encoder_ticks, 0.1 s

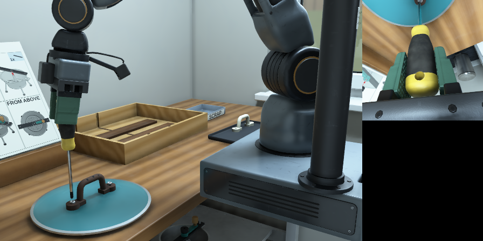R joints -50 21 102 4 47 162, 361 378 206, 8 17 -98, -92 40 0, 32. Torso joints 519. Base. Camera -207 797 368, 56 -79 -25, -81 -58 -1
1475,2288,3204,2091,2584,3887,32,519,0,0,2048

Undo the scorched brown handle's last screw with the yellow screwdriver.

1470,2291,3208,2075,2574,3961,22,519,0,0,2048
